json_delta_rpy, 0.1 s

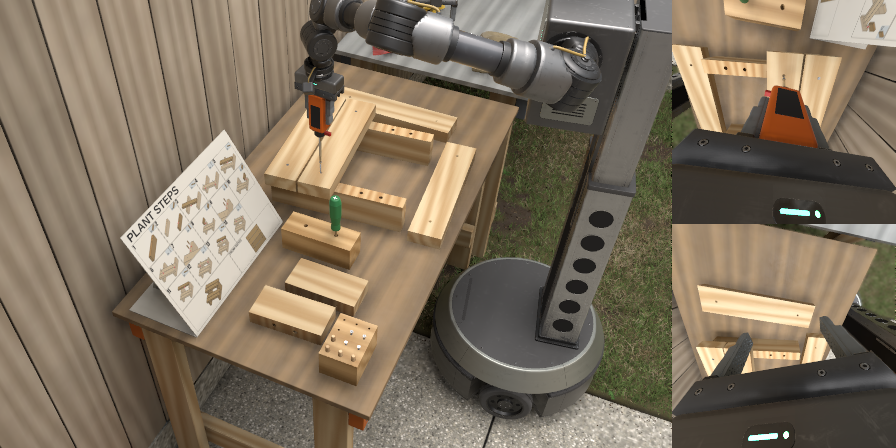R 427 -288 313, 0 0 -100, -98 -22 0, 95. L 616 221 308, 0 0 -100, 97 -23 0, 42. Base. Camera 193 1593 1338, 19 -69 -70, -96 -27 0

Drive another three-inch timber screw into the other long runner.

{"left": {"grip": 0.23}}
